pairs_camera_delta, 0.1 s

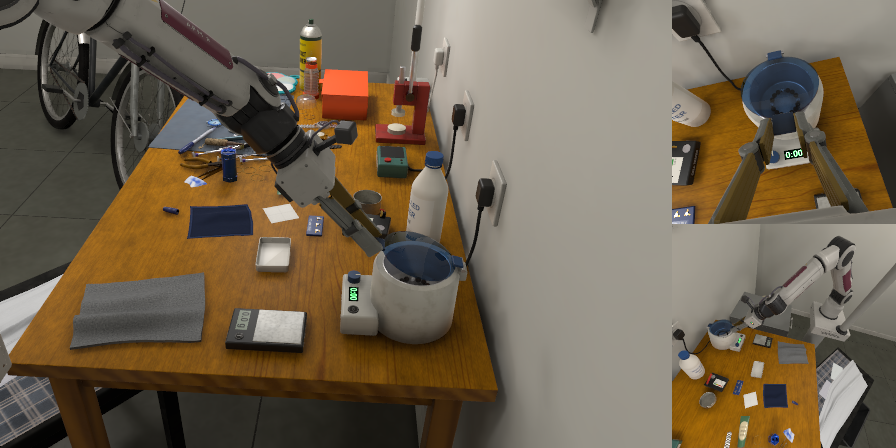R 50 20 903, 62 67 42, -3 55 -83, 28. Camera 669, 4 -83 -55

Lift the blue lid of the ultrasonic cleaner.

position x=+26 y=-44 z=-30 rotation rx=-0.2 ry=+0.9 rz=-1.3 grip=-4
